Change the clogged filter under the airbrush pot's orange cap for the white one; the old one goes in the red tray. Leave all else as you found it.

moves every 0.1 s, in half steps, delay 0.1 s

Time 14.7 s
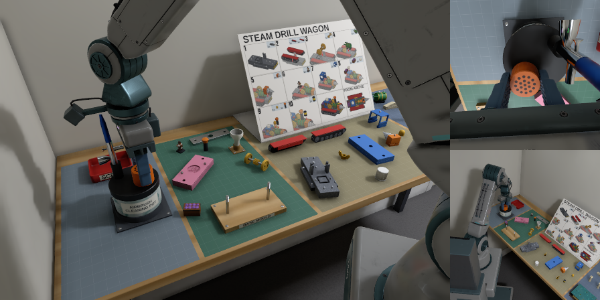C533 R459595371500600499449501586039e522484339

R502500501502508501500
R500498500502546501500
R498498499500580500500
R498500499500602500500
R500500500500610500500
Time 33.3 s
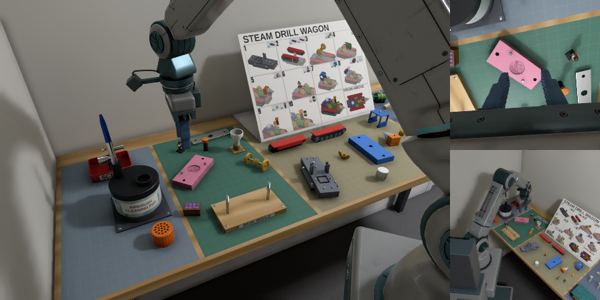C533 R478596403500600500470500595044e530487352

R616496490
R616498490
R614500489
R614502489
R616504490
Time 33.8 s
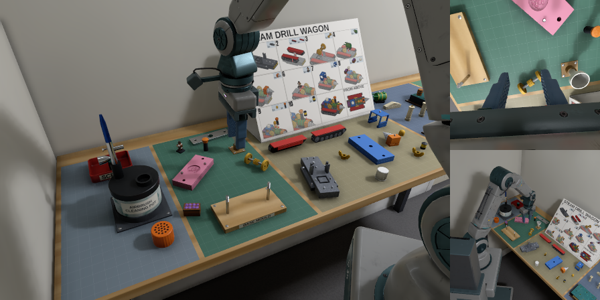C533 R509595400500600500470500595044e546478346

R616504490
R616506490
R616508490501500498500
R616510490
R616510490
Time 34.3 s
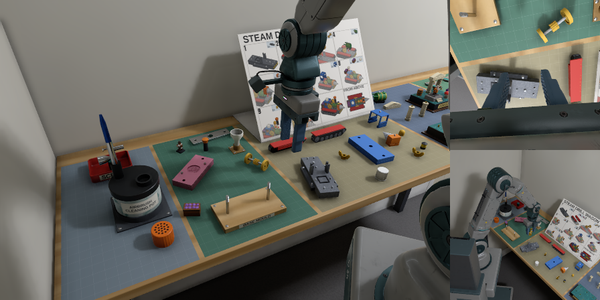C533 R539596397500600500470500595044e559473341

R616512490
R616514490
R614516489
R614518489
R608520488
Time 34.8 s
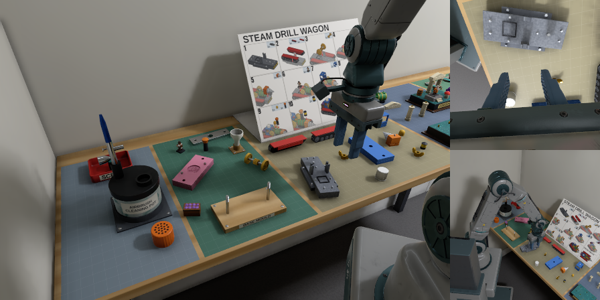C533 R569600395500600500470500595044e569472340

R597522491
R570520494
R543516497
R519508499
hold
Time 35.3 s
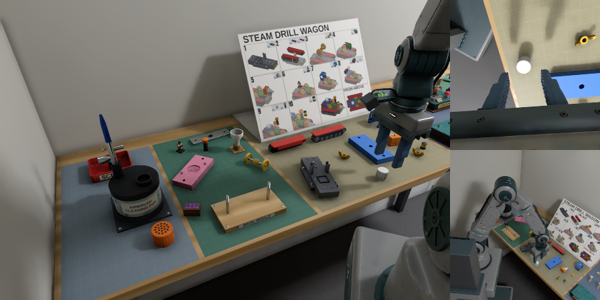C533 R591605392500600500470500595044e578474343

hold
hold
hold
R495504497
R489508496
R488516498
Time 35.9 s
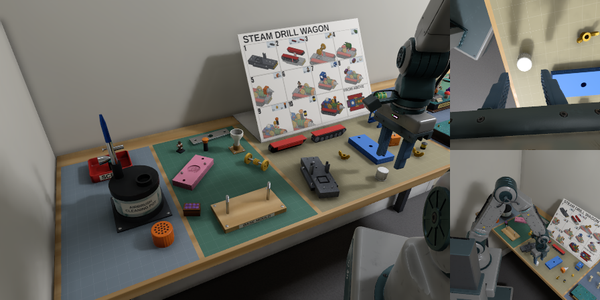C533 R591605392500600500470500595044e579474343

R489522499
R494530499
R498532499
R500526500
R500516500
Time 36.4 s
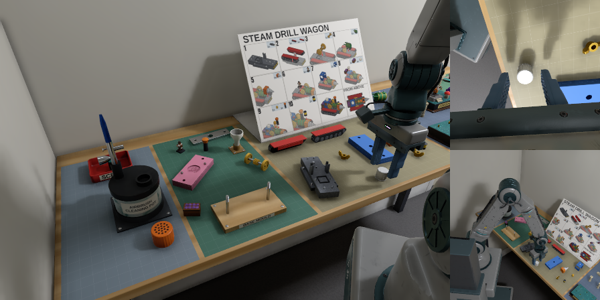C533 R589612392500600500470500595044e579477348

hold
hold
R500500500500500500460
R500500500500500500460
R500500500500500500460
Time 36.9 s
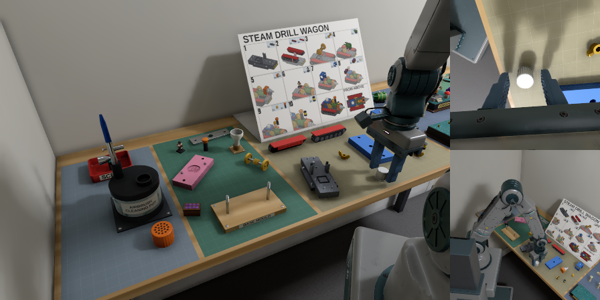C533 R589614391500600500470500595040e579478350

hold
hold
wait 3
R500488500
R497476501
R483464497
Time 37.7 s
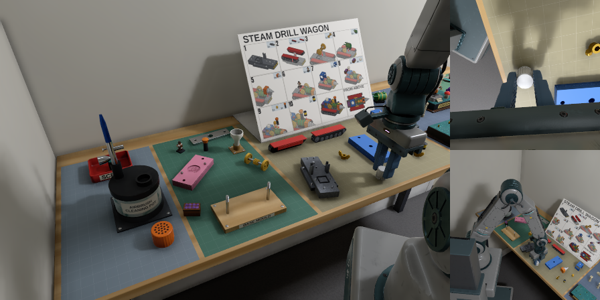C533 R589612392500600500470500595023e579477349

R465456494
R440448489
R416446486
R402452486
R397458483
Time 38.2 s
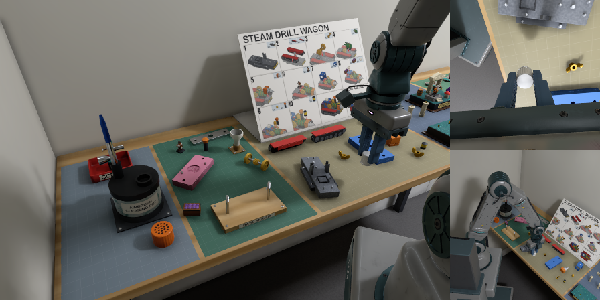C533 R575600389500600500470500595023e572471338

R395464482
R391468481
R390474483
R390478483
R391480481499500502500
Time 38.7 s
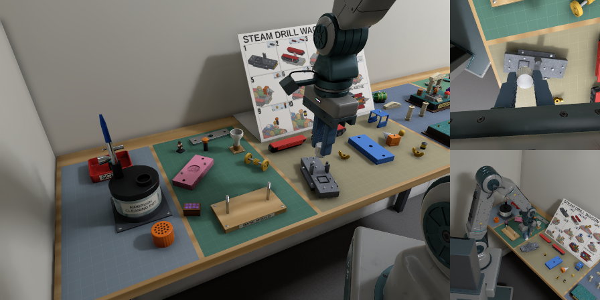C533 R547591385501600500470500595023e563468328

R391482481
R391486481
R391490481
R388490482
R388492482
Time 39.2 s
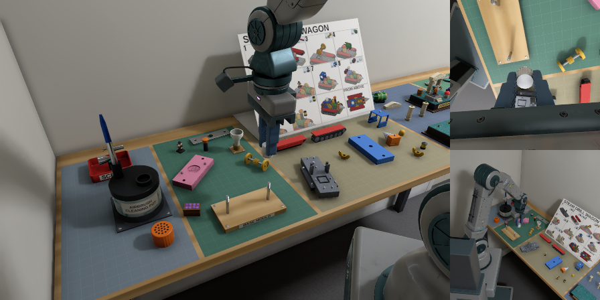C533 R518587380501600500470500595023e556468327

R389494480
R389498480e461516528
R389500480
R390502483
R388504482
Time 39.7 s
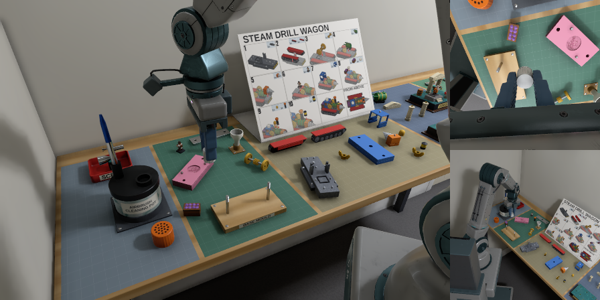C533 R489586376501600500470500595023e545472334

R391508481
R397512483
R409514485
R434516490
R462516494
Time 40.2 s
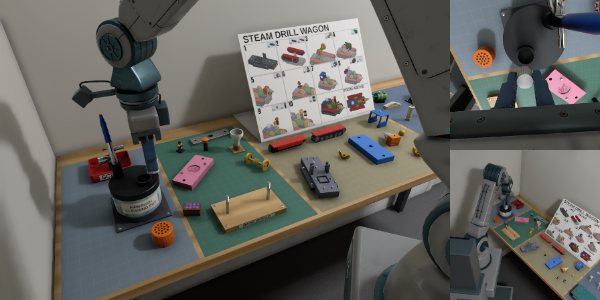C533 R462589371501600500470500595023e529481340

R485510498
hold
hold
hold
hold
R500504500
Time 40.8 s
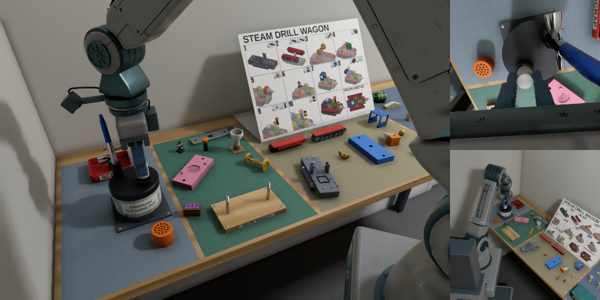C533 R459591371500600500470500595023e525483341

R498508499
R498512499
R500514500
R500516500
R500514500
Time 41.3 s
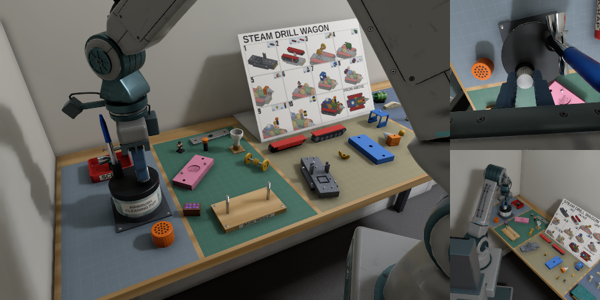C533 R459594371501600500470500595023e524484341

R500508500
hold
hold
R500502500500500500518
hold
hold
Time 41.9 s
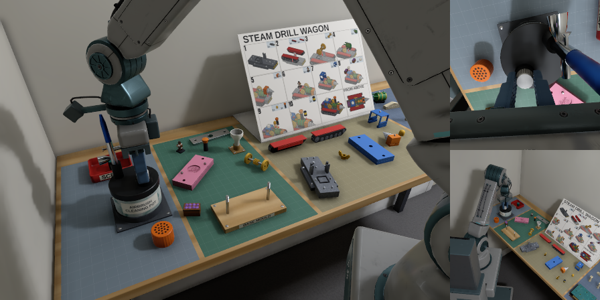C533 R459595371500600500470500595037e523485342

hold
R500492500
R500478500
R507466492500498500516
R515460478500494500500
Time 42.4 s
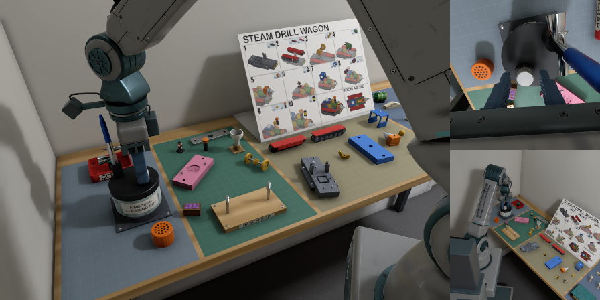C533 R459592371500600500470500595041e524484341

R523468460500488500500
R531482446500482500500
R534506441500476500500
R534536441500472500500
R529562450500470500500
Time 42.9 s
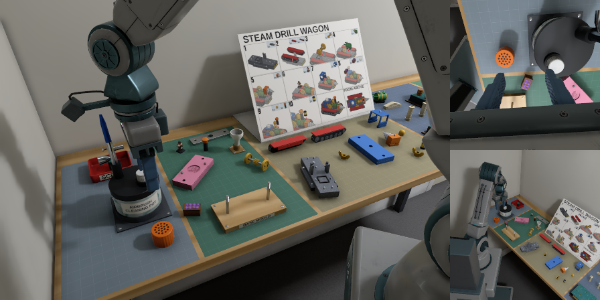C533 R466589359500600501455499590057e531477334

R523578460498472499500
R515572474498478499500
R507552488500488500500
R503528495
R501512498
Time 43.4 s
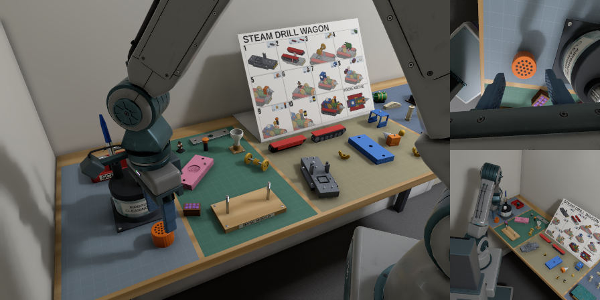C533 R470605351500600500439500580057e527480336

hold
hold
hold
R497512498
R493524496
R495536497
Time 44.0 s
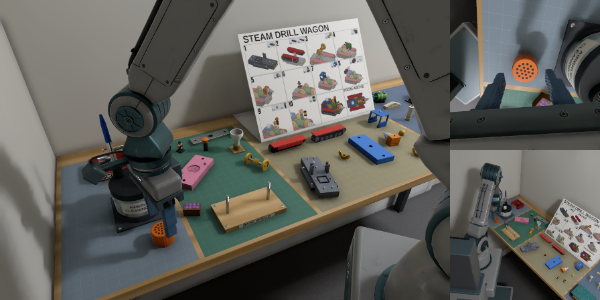C533 R470607351500600500440500580057e525481337

R498538499
R501530498
R500518500
R500508500
hold
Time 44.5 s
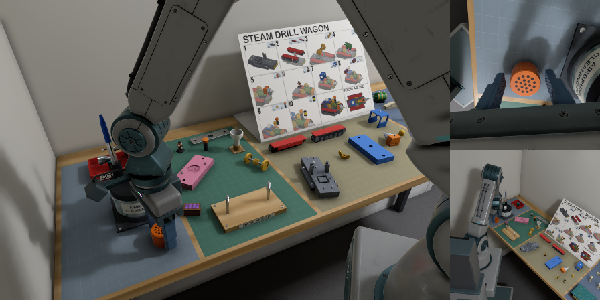C533 R469615350500600500440500580057e520485339

hold
R502500501500500500460
R502500501500500500460
R500500500500500500461
hold
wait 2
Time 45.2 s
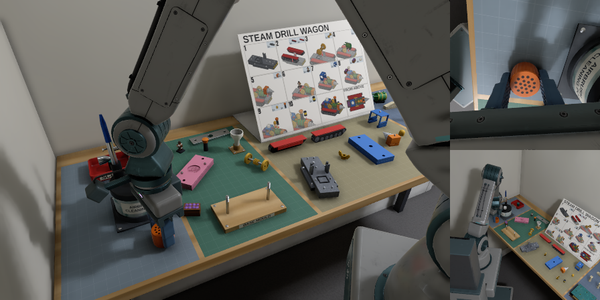C533 R469615350500600500440500580039e520485339

R500488500
R500474500
R501452503
R500432509
R499412522
R498402540
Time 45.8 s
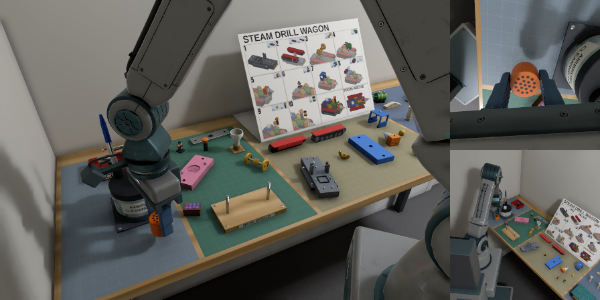C533 R469606351500600500440500580039e526481337

R488410558
R475430568
R459462568
R453488558
R463510536
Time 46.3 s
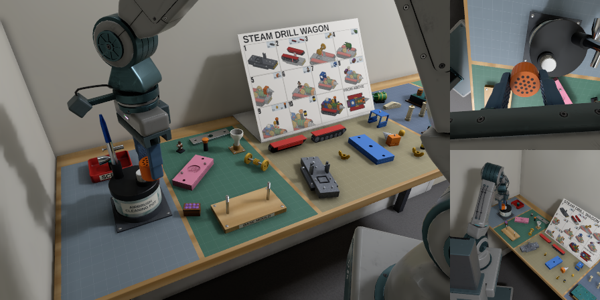C533 R464586366500600500440500580039e532478338

R478520518
R492516507
hold
hold
hold
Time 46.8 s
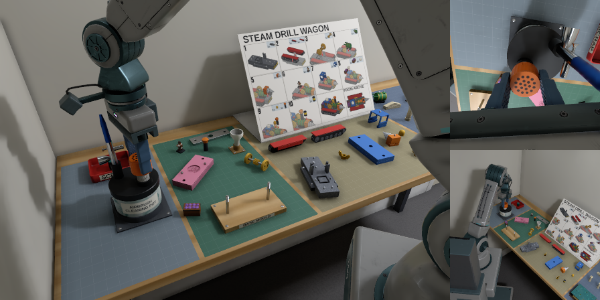C533 R459589371500600500440500580039e527483342

R500508500
R500518500
R500524500
R500524500
R500518500
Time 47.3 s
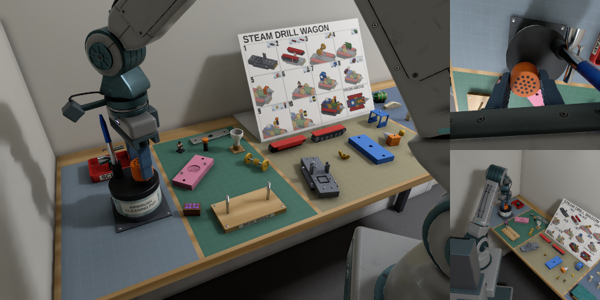C533 R459592371500600500440500580039e526484343

R498512499
R498508499
hold
hold
R500508500500524500500
R500508500500552500500
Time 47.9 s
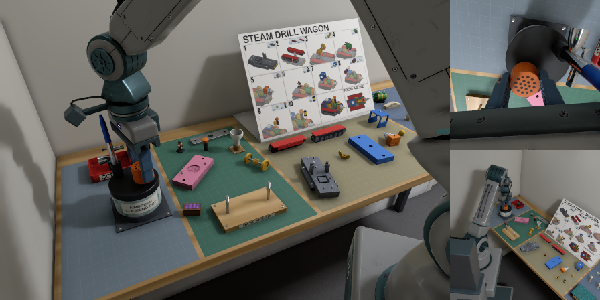C533 R459594371500600500441500581039e525484344

R498508499500582500500
R498508499500602500500
R500506500498612499500
R500502500499614502500
R500502500499612502500
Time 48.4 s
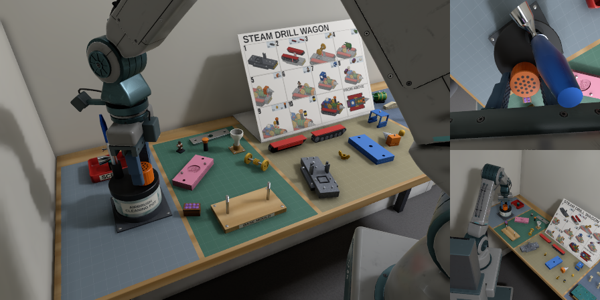C533 R459594371500600500520500598039e522484338

R500502500499612502500
R501502498499614502500
R501502498499608502500
R501502498499576502500
R500502500499538502510
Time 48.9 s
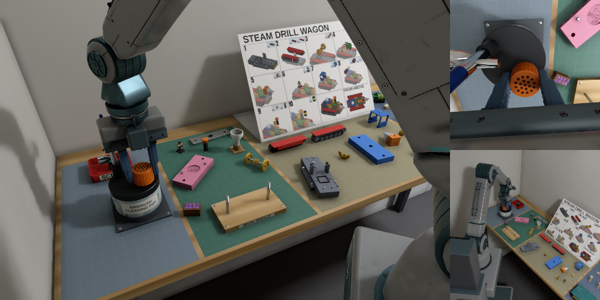C533 R459595371501600501593499538039e517484331

R500502500499492502500
R500500500499454502500
R500498500500420500500
R500500500500400500500
R500500500500390500500
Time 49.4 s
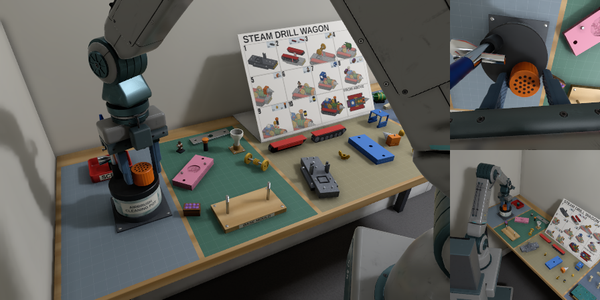C533 R459595371500600500576500565049e518484332

R500500500500388500500e521502532
R500500500500386500500
R500500500500388500500
R500500500503388499500
R500500500503394499500
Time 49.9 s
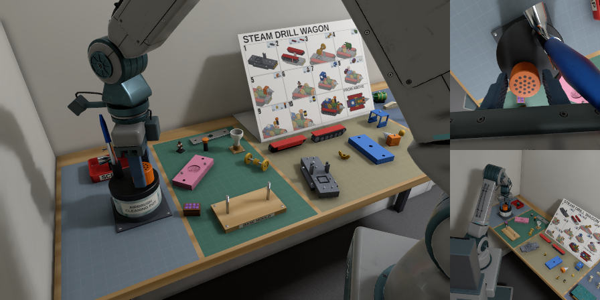C533 R459595371500600500484500599049e523484340

R500500500500424500500
R502500501500462500460
R500500500500508500460
R498500499500546500461
R498500499500580500500
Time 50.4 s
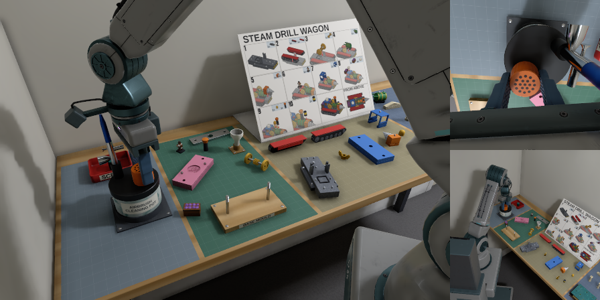C533 R459595371500600500449500586039e525485343

R498500499499602502500
R498500499499610502500
R498500499499612502500
R498500499499614502500
R499500502499614502500
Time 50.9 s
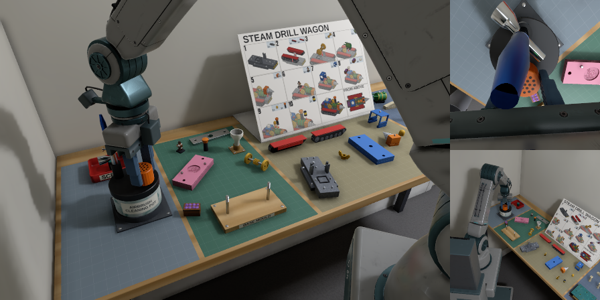C533 R459595371501600500539499592039e521484337

R499500502499612502500
R499500502499606502500
R499500502499578502500
R499500502499540502510
R499500502499492502500
